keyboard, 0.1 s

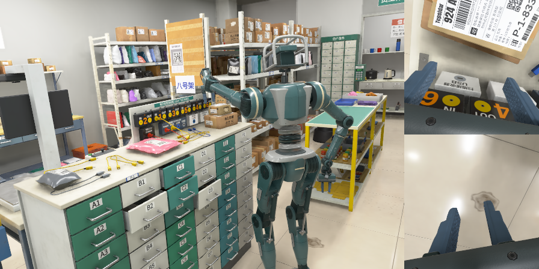R 806 931 1927, 1 100 -1, -99 1 13, 34. L 37 292 2195, 7 100 -6, -59 -1 -81, 90. Base. Camera 1515, -1 24 97, 100 6 0

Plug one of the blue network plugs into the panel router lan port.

L> f18
